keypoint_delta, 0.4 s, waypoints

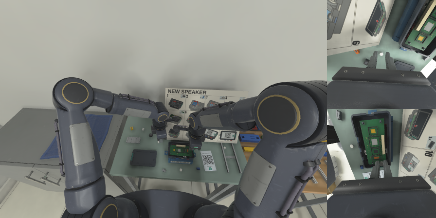R 141 625 317, 0 100 0, 6 0 100, 11. L -17 653 380, 0 100 0, 20 0 -98, 23. Base. Camera 695, 0 73 68, 100 0 0

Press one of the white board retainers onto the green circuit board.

R500508500501501511499501490 L500500500 B500500500
